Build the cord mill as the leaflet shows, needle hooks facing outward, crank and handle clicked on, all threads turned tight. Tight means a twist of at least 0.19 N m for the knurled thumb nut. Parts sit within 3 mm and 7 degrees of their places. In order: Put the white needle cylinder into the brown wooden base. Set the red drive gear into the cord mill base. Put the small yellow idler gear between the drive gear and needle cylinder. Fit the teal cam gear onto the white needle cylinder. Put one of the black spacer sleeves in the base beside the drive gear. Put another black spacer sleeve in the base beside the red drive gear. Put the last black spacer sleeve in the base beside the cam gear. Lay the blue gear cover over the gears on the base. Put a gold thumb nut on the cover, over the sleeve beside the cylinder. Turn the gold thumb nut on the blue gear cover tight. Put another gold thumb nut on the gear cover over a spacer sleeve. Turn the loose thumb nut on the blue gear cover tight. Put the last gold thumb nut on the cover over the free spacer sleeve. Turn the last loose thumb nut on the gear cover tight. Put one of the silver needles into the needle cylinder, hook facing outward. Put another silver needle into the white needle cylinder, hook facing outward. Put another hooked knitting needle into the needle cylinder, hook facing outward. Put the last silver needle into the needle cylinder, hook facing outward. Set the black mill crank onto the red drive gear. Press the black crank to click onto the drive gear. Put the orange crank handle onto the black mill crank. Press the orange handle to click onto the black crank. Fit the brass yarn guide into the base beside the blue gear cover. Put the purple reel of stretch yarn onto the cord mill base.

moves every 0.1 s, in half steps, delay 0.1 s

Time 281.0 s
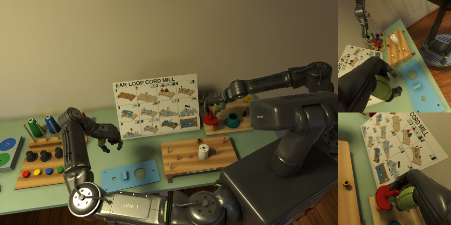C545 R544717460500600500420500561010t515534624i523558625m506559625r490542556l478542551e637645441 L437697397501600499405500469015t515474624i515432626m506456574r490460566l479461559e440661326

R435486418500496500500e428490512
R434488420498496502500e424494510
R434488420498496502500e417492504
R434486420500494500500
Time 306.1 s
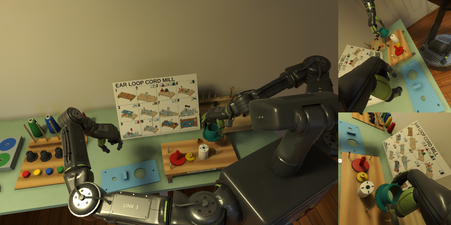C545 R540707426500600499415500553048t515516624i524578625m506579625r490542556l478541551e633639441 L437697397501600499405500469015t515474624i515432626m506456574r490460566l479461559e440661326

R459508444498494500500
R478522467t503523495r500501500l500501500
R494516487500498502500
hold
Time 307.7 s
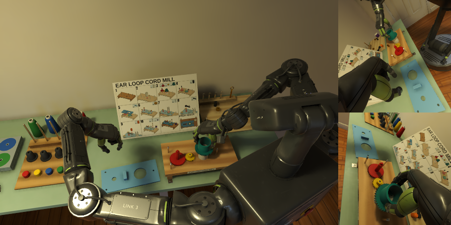C545 R533716415500600500413500549047t516516624i524578625m506578625r490543556l478542551e616644444 L437697397501600499405500469015t515474624i515432626m506456574r490460566l479461559e440661326

R502526500e495516503
R502528500e495518503
R502528498e495518503
R502526498
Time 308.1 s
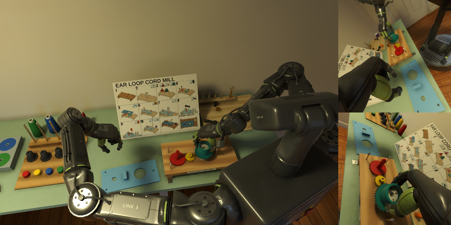C545 R533722416500600499413500549048t516516624i524578625m506578625r490543556l478542551e615648445 L437697397501600499405500469015t515474624i515432626m506456574r490460566l479461559e440661326

R502528498
R502528498
R502524498
R502514498
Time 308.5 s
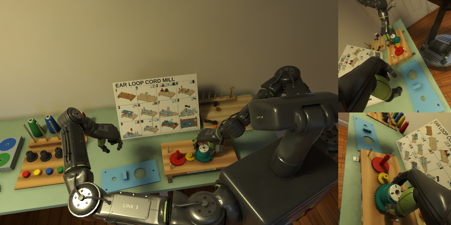C545 R533728415500600499413500549048t516516624i524578625m506578625r490543556l478542551e614653445 L437697397501600499405500469015t515474624i515432626m506456574r490460566l479461559e440661326

hold
hold
Rt500518497i499491499m500491498
Rt500506500i499497500m500497500
Rt500499500i500501500m500501500
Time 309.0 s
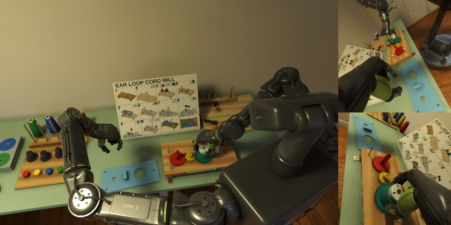C545 R533729415500600500413500549048t516515624i524578625m506579625r490543556l478542551e614654445 L437697396501600499405500469015t515474624i515432626m506456574r490460566l479461559e440661326

Rt500497500i500503500m500503500
Rt501496500i500505500m500505500
Rt500490500i500510500m500510500r500499502l501498502
Rt500492500i500508500m500507500r500498506l500499503
Rt499496500i499504500m500504500r500499504l501498506
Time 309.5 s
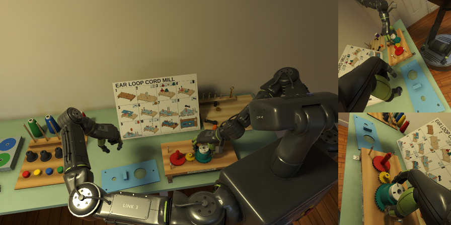C545 R533730415500600499413500549064t516508624i524586625m506586625r490542557l478541552e614654445 L437697397501600499405500469015t515474624i515432626m506456574r490460566l479461559e440661326

Rr500499503l500499504
Rr500500502
Rl500500502
Rr500500502
Rr500500502
Rr500500502l501500502
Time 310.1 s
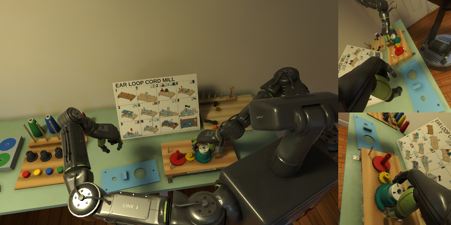C545 R533730415500600499413500549067t515506624i523588625m506588625r490541563l478540558e614654445 L437697397501600499405500469015t515474624i515432626m506456574r490460566l479461559e440661326

Rr500500502
Rr500500502
hold
R504498501r500499501
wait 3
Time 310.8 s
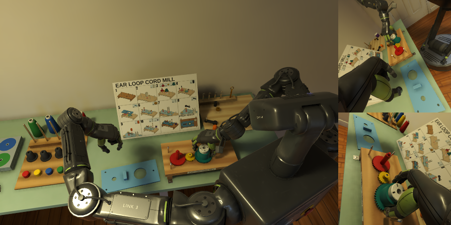C545 R533730415500600499413500549067t515506624i523588625m506588625r490540566l479539560e614654445 L437697397501600499405500469015t515474624i515432626m506456574r490460566l479461559e440661326

R502476498
R504454501
R511446508e521456497
R526448516500502500500t500507500i500494500m500494500e537458493
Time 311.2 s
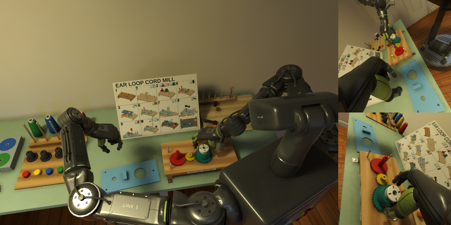C545 R533724416500600500413500549067t515506624i523588625m506588625r490540566l479539560e615651445 L437697397501600499405500469015t515474624i515432626m506456574r490460566l479461559e440661326

R552462535500506500500t500513500i500488500m500488500e574470490
R575478553500506500500i500488500m500488500e609484483
R588490565500506500500t500511500i500488500m500488500e625494473
R592496565500508500500t500508500i500495500m500495500e620502462
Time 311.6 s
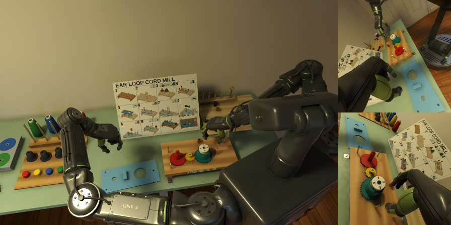C545 R545717425500600500415500552044t515517624i523576625m506577625r490540566l479539560e630645443 L437697397501600499405501469015t515474624i515432626m506456574r490460566l479461559e440661326

R590498565500508500500t500502500i500495500m500495500
R590498565500508500500t500502500m500496500
R590498565500508498500m500498500
R590498565500508498500t501509498i500495499m500495498r500501498l500500498
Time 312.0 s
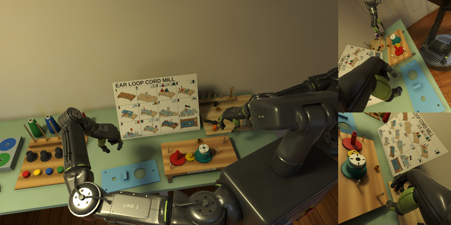C545 R564717439499600499418500557033t515522624i523570625m506570626r490540566l479539560e656647433 L437697397501600499405500469015t515474624i515432626m506456574r490460566l479461559e440661326

R588498565500508500500t500503499i500498499m500498499r500501500l500499500
R590500565500508500500t501510498i500495499m500494499r500500498l500500498
R590500565500508498500t499497501i500502501m500502501r500500501l500500501
R588498565502508498500
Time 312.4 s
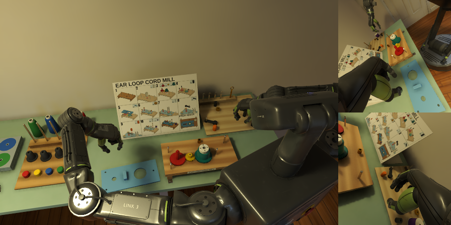C545 R583717453499600499422500562022t516529623i523566624m506566624r490540565l479539558e673652419 L437697397501600499405500469015t515474624i515432626m506456574r490460566l479461559e440661326

R586504563502508498500
R583516558500506498500
R562548545500504500500
R539576528500504500500
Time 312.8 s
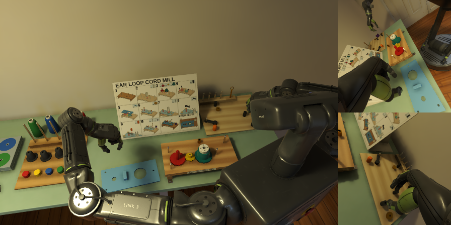C545 R601720467500600499425500566030t515525624i523569626m506569625r490541566l479539560e680656409 L437697397501600499405500469015t515474624i515432626m506456574r490460566l479461559e440661326

R518580513
R506564503502500498500
R500534498
hold
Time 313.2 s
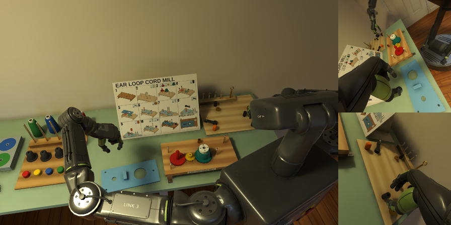C545 R605736469500600499426501567030t515524624i523569626m506569625r490541566l479539560e679657412 L437697397501600499405500469015t515474624i515432626m506456574r490460566l479461559e440661326

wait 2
R500498498
hold
R498498498
hold
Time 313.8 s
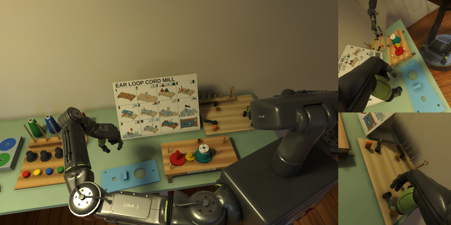C545 R605736469500600500426500567030t515524624i523569626m506569625r490541566l479539560e679657412 L437697397501600499405500469015t515474624i515432626m506456574r490460566l479461559e440661326

R498498498
hold
hold
hold
R500514498500500502500
